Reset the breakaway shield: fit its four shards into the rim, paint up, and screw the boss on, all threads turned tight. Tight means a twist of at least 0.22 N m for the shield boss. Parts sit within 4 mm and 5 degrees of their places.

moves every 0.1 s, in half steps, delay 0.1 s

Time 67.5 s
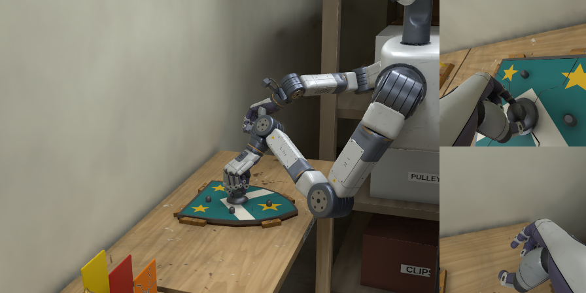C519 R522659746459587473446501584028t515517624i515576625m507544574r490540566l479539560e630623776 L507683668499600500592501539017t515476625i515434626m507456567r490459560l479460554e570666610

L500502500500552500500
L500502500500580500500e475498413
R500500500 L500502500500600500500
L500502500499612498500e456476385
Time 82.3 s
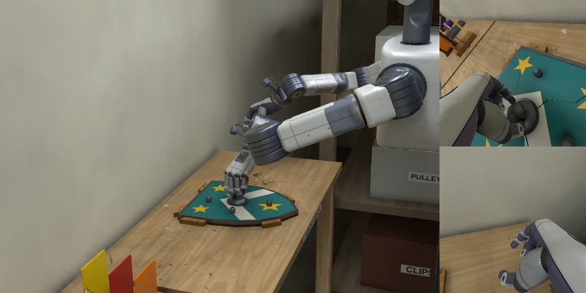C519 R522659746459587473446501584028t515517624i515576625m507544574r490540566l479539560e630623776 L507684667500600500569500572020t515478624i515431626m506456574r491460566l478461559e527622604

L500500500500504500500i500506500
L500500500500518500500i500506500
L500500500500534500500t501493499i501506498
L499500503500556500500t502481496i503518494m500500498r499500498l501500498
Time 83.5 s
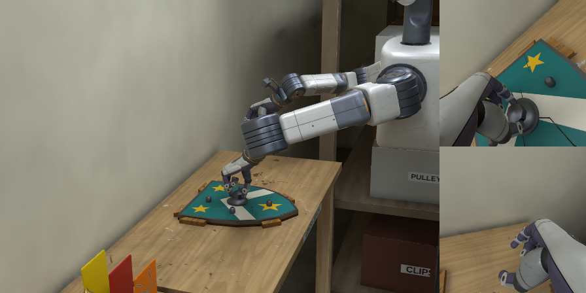C519 R522659746459587473446500584028t515517624i515576625m507544574r490540566l479539560e630623776 L507684668500600500583500444017t515476624i515434626m506456568r490460560l479460554e524605575

L502500499499564498500
L502500499499552498500m500500497r500499498l500499498
L502500499499544498500
L502500499499540498500t502469489i506534485m500499498e493458514
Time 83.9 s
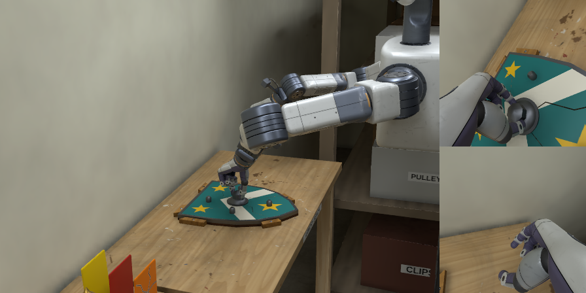C519 R522659746460587473446501584028t515517624i515576625m507544574r490540566l479539560e630623776 L507684668499600500551500414016t516476624i515434626m506456564r491460558l478459552e523598573

L502500499499540498500r499499499
L502500499499540498500e490452528
Re500498500 L502500499499540498500e495460528
Re500500500 L502500499499538498500t499470489r500498499e497482517
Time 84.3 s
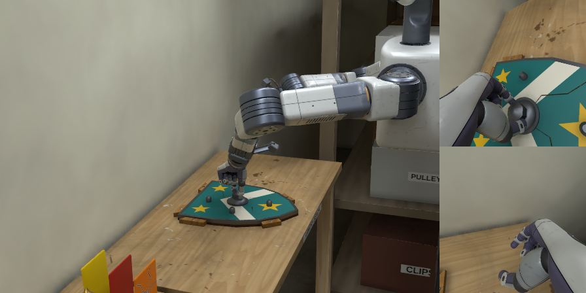C519 R522659746459587473446501584028t515517624i515576625m507544574r490540566l479539560e630623776 L507684668499600500526500403016t519476624i515433626m506455563r490459557l478458551e522589577

L503500501499538498500t497470489
L504500499497540499500
L504500499499542498500t493470489
L506500498499534498500
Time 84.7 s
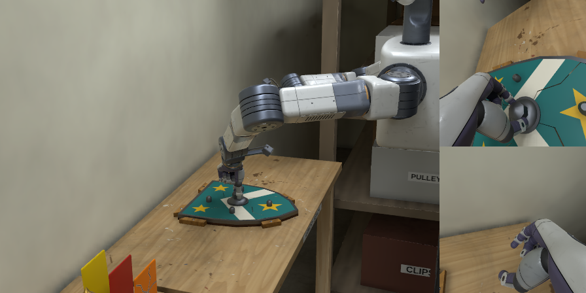C519 R522659746460587473446501584028t515517624i515576625m507544574r490540566l479539560e630623776 L507684668499600500500500400016t523475624i514433626m506455563r490457556l478458551e522595576

L502500499500498500500t491471490i507535484
hold
Lt490471490i507536484
hold
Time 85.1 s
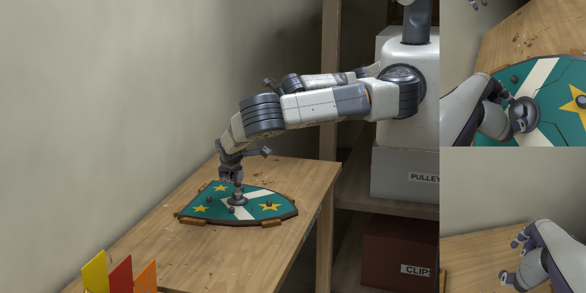C519 R522659746459587473446500584028t515517624i515576625m507544574r490540566l479539560e630623776 L507684668498600501499501400016t521475624i514433626m506455563r490457556l478459551e522595575

hold
hold
L504498499499494498500t496475492i506533486
L506498498498486497500t495488497i503516496
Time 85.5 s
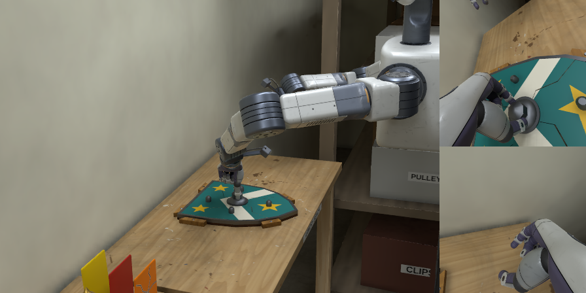C519 R522659746459587473446501584028t515517624i515576625m507544574r490540566l479539560e630623776 L507684668499600501500501400016t520475624i514433626m506455563r490457556l478459551e522594576

Lt501500500i500499500
L504496499t502503500i500497500
L504494499499500498500t502505500i500495500
L503488501t499513500i500487499m500500502r500501502l500501502e498486501
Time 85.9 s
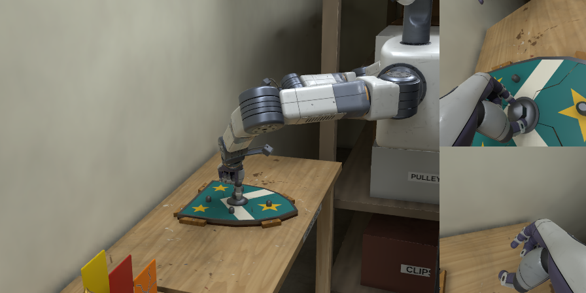C519 R522659746459587473446501584028t515517624i515576625m507544574r490540566l479539560e630623776 L508684668500600500506500400019t520477624i514430626m506455563r490457556l478459551e522591576

L496476498t497515500i501482498m500502507r500501504l500501503e501482497
L490462492499502503500t496510500i501488499m500501508l501503504
L476446473499512513500t496505500m500501507r500502506l501501505
L461434454500522524500t497501500i500501500m500500505r500501504l500500503
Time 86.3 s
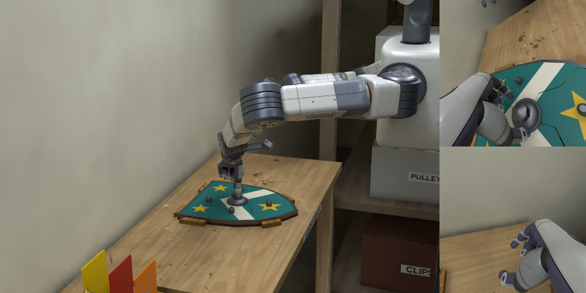C519 R522659746459587473446501584028t515517624i515576625m507544574r490540566l479539560e630623776 L507678667499600500505500400040t517490624i515414625m506457570r490458560l479461555e523587573

L447434437501530533500r500500503l500500503
L438442426504534538500m500500502r500500502
L432454421505534540500r500500502l500500502e536506418
L434462421507534539500e537518424
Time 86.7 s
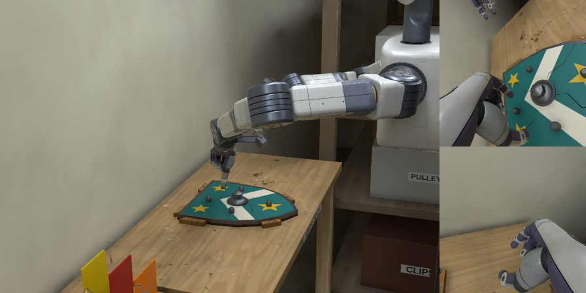C519 R522659746459587473446501584028t515517624i515576625m507544574r490540566l479539560e630623776 L495665654476597504484500401040t515491624i515415625m506457574r490459564l478461558e528586557

L440468430508530533500r500500502e535524435
L449478440508526526500r500501501l501500501e530524448
L461484457505516518500e519516470
L474490472502510511500
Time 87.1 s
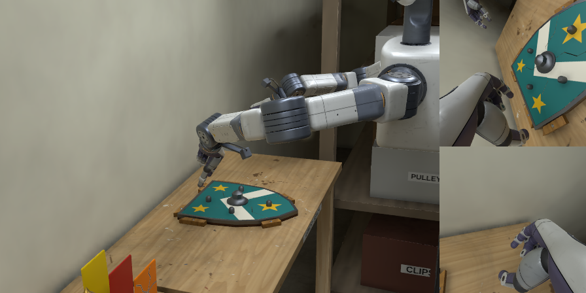C519 R522659746459587473446501584028t515517624i515576625m507544574r490540566l479539560e630623776 L483659641458589516465500406040t515491624i515415625m506457574r490460566l479461560e535591546

L487494487501504504500
hold
L497500499
hold
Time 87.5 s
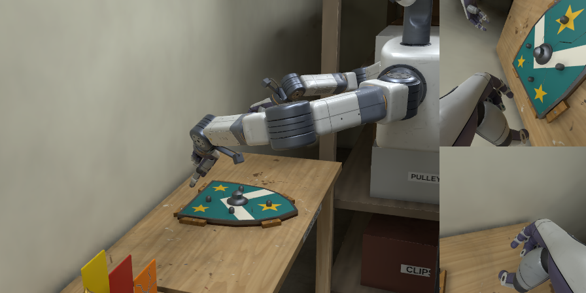C519 R522659746459587473446501584028t515517624i515576625m507544574r490540566l479539560e630624776 L480658638455588518463500407040t515491624i515415625m506457574r490460566l479461560e535591545

hold
L501500502
hold
hold
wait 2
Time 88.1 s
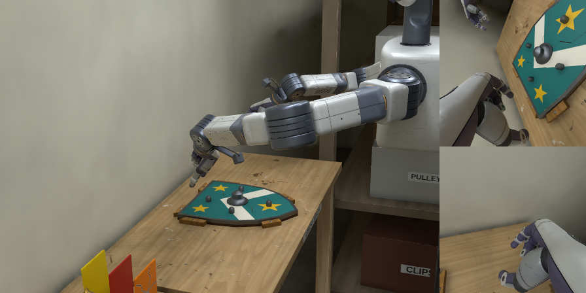C519 R522659746459587473446501584028t515517624i515576625m507544574r490540566l479539560e630624776 L480658639455588517463500407040t515491624i515415625m506457574r490460566l479461560e535591545

hold
hold
hold
hold
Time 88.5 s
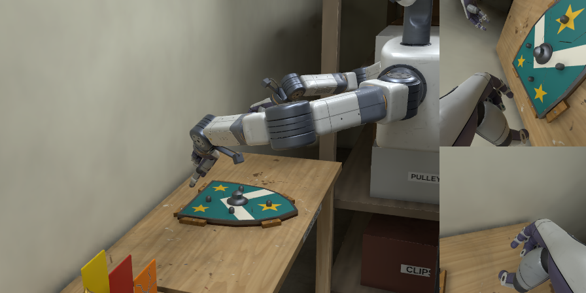C519 R522659746459587473446501584028t515517624i515576625m507544574r490540566l479539560e630624776 L480658639455588517463500407040t515491624i515415625m506457574r490460566l479461560e535591545

hold
hold
hold
hold
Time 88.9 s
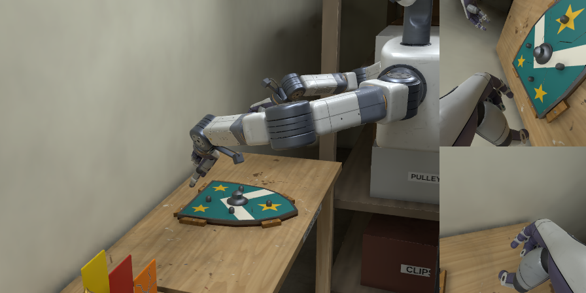C519 R522659746459587473446501584028t515517624i515576625m507544574r490540566l479539560e630624776 L480658639455588517463500407040t515491624i515415625m506457574r490460566l479461560e535591545

done
